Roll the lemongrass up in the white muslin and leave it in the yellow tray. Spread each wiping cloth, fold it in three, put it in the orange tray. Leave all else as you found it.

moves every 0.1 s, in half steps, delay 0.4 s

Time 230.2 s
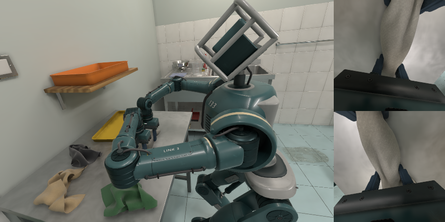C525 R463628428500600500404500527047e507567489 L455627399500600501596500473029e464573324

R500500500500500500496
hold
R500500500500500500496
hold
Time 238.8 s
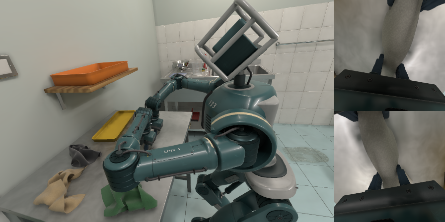C525 R462626428479598506406478526044e508565491 L454625400479598506594522474039e464571321

R500502500496502489500 L500500500496502489500
R501502502497500491500 L500502500496500489500
R500502500497500491500 L500504500496500489500
R500506500496500489500 L500506500497500491500
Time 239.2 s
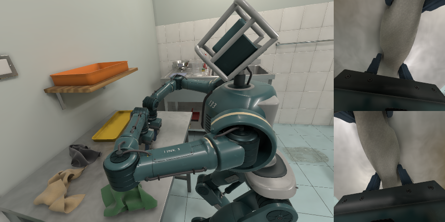C525 R463626427486599503405486526044e508566491 L455626400486599504595514474044e464572322

R500508500497500491500 L500506500499500490500
R502506499499500492500 L500506500497500492500
R500504500500500494500 L500504500498500494500
hold
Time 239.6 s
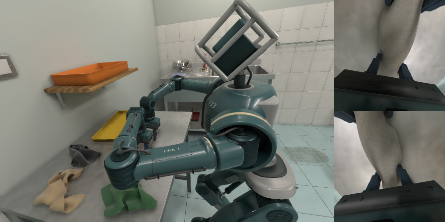C525 R462627427494600501404494527044e507567490 L455626400495600501596505473044e464573324

hold
R500502500
hold
hold
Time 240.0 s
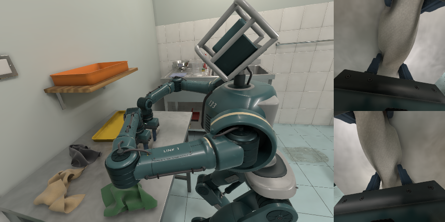C525 R463628427500600500404500527044e506568489 L455627400500600500596500473044e464574325

R500502500500500500496 L500500500500500500496
hold
R500502500500500500496 L500500500500500500496
hold
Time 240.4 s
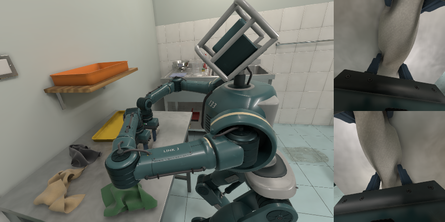C525 R463628427500600500404500527044e506568489 L455627400500600500596500473044e464574325

R500500500499500498496 L500500500500500500496
hold
R500502500500500500496 L500502500500500500496
hold
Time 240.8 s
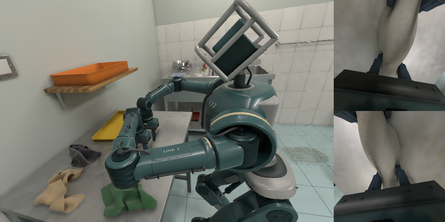C525 R463628427499600500404499527037e506568489 L455627400500600500596500473038e464574325

R500500500500500500496 L500500500500500500496
hold
R500500500500500500496
hold
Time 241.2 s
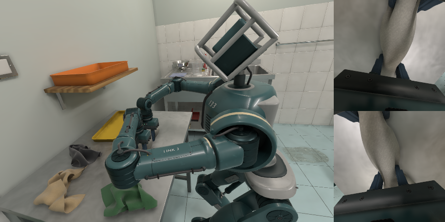C525 R463628427500600500404500527031e506568489 L455627400500600500596500473031e464574325

hold
hold
hold
hold
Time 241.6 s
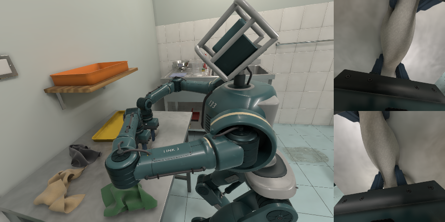C525 R463628427500600500404500527029e506568489 L455627400500600500596500473031e464574325

hold
hold
hold
hold
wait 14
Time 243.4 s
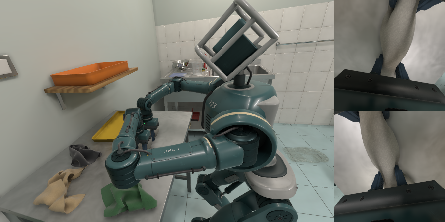C525 R463628427500600500404500527028e506568489 L455627400500600500596500473031e464574325

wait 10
R500500500501500502500 L500500500501500502500
R500500500502500506500 L500498500502500506500
R500498500501500508500 L500498500503500508500
R502498499501500510500 L500498500503500509506
R502498499504500511496 L500498500502500512500
R500496500504500511500 L500496500502500512500
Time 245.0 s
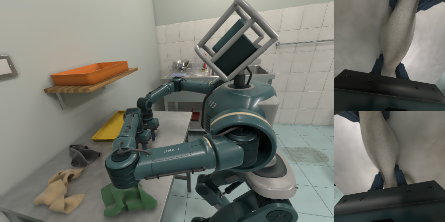C525 R463628427498600501404498527028e507568489 L455627400498600501596502473030e464573324

R501496502503500514500 L500496500504500511500
R501496502503500514506 L500496500505500513506
R500496500505500515500 L500496500503500516500
R500496500505502515500 L499496498504500518500
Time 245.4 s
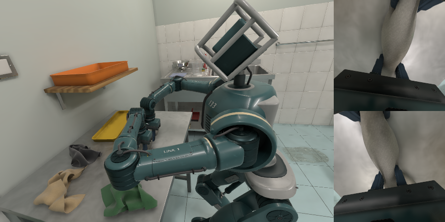C525 R463627427490599503404490527027e508567490 L454626400490599502596510473030e464573323

R500496500506502517500e503486501 L499496498506500517506
R501494502506500517500 L500496500506500517500
R501494502506500517500 L498496501504500518500
R501496502506500517500 L497496499504500518500e501490496
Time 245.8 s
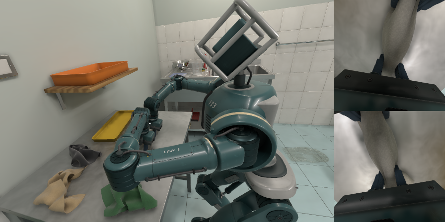C525 R463627427479598505406478526027e509566492 L454626400479598506594522474028e464572321

R498496501506500517500 L497494499504500518500
R498496501506500519500 L499494498506500519500
R499496503506500517500 L500496500506500519500
R499496503506500517500 L498496501506500517500
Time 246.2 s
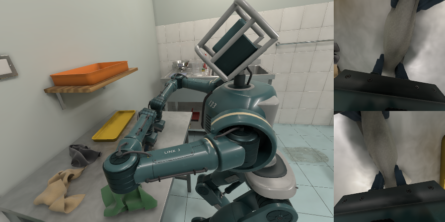C525 R463626428466594509410465525027e509564492 L454625400466594509590535474028e464571320

R499496503506502517500 L498496501504498518500
R500496500506502519500 L497496499504498518500
R500496500506500517500 L499498498506500517500
R500496500504500518500 L499498498506500517500
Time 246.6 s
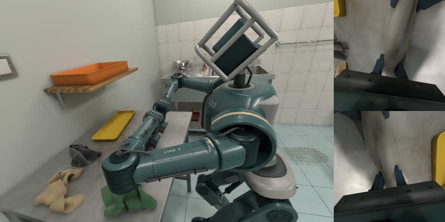C525 R462625428454588512415452523027e509563492 L454624400454588513585548476028e465571319

R499498503504500518500 L499496498504500518500
R499498503506500517500 L498496501504500518500
R499496503506500519500 L498496501505500520500
R499496503506500519506 L497496499506500519500
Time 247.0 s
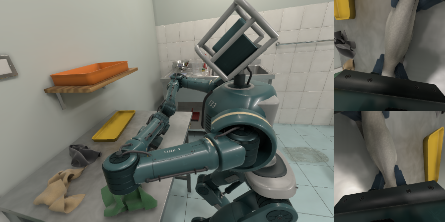C525 R462624428443580516423441522027e509563491 L454623400443580516577559478027e465571319

R499496503506502517500e492498490 L497496499506500517500
R499498503506502517500 L497498499504498518500
R499496503506500517500 L497496499504498518500
R499496503506500517500 L498496501504500518500e498502507
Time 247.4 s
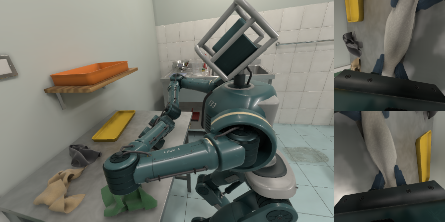C525 R462623428432571518432430519026e508564490 L453622400432571519568570480028e464573319

R498496501506502517500 L497496499506500517506
R496496501506502517500 L496496499506500517500
R496494501505500515500 L496496501505500515500
R497494503503500514500 L498494501505500513500
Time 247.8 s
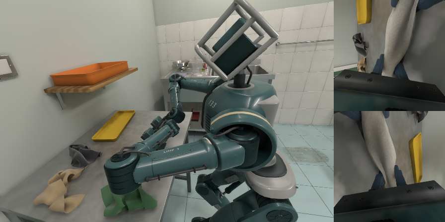C525 R461622428423561521441421516026e506564488 L453621400424561521558579483027e464574321

R498494501503500514506 L498494501504500511500
R498496501504500511500 L498496501502500512500
R498498501503500509500 L496498499502498512500
R496496501503500509500 L498496501503498509500
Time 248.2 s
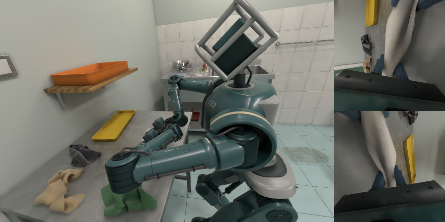C525 R461621428417551523451414514026e505566486 L452620400417551524549586486027e464575322

R499498503503500508500 L498498501502500506500
R499498503502500506506 L500498500502500506500
R500500500
R500500500501500502500
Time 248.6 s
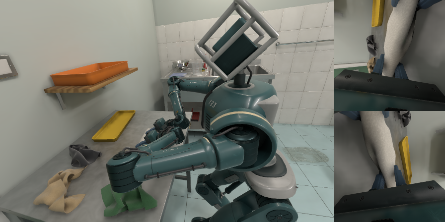C525 R460620428413544524458410512025e504567485 L452619400413543524542590488027e464576324

hold
L500500500500500500506
R500500500500500500506
R500500500500500500506 L500500500500500500506
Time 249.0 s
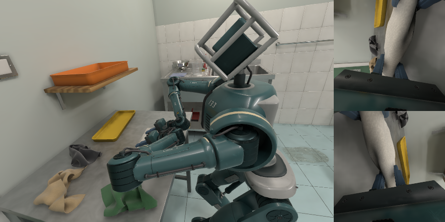C525 R460620428412541524461409511024e503567484 L452619400412541524539591489026e464576324

R500500500500500500506 L500500500500500500506
R500498500500500500506 L500500500500500500506
R500498500500500500506 L500500500500500500506
hold
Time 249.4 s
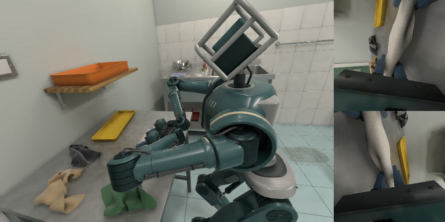C525 R460620428412541524461409511017e503567484 L451619400412541524539591489021e464576324

R500500500
hold
hold
hold
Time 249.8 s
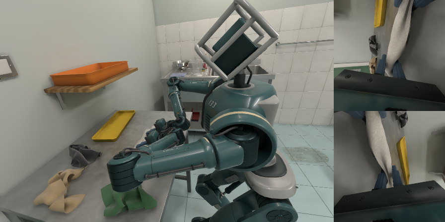C525 R460620428412541524461409511016e503567484 L451619400412541524539591489018e464576324

hold
hold
R500498500499500496500 L500498500499502496500e499486498
R498496501497500492500e504486505 L498496501499502492500e500484494
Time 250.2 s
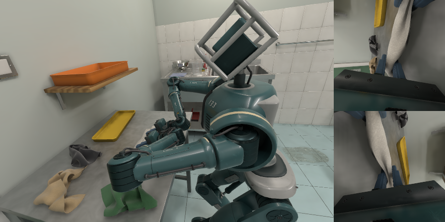C525 R460620428412541524461409511016e503567484 L451619400412541524539591489018e464576324

R498494501497500491500 L498494501498500488500
R498492501496500489500 L498494501496500489500
R498494501495500487500 L498494501495500487500
R498492501495500485500 L498492501497500484500
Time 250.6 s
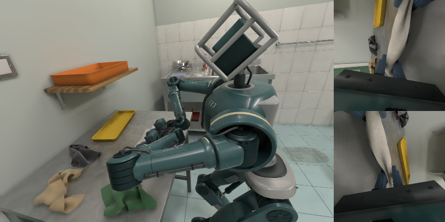C525 R460620428413543524458410512016e504566485 L451619400413543525541590488018e464575323

R498490501494500483500 L498490501496500482500
R498490501494500483500 L498490501496500482500
R496492499494500481500 L496492501495500480500
R492492501495500479500 L492494503495500479500
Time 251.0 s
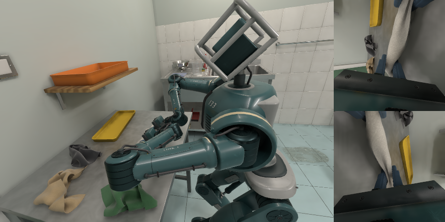C525 R459618429418552523450415514016e506563487 L451617401418553523551585486018e464572321

R491494503495500479500 L491494503495500479500
R489496504493500479500 L489496504493500479500
R489496504493500479500 L489496504493502479500
R488494502493500479500 L489496504495500479500
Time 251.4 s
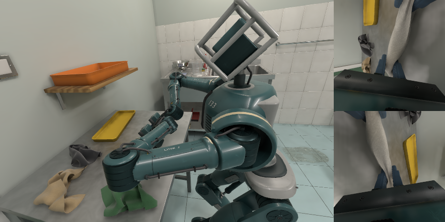C525 R458617429427565521438424517016e508560490 L450616401427565521562576483018e465569319

R488494502494500481500 L491496503495500479500
R489496504494500481500 L491496503493500479500
R489496504493500479500 L489496504495500480500
R486498503493500479500e502490499 L487498505495500480500
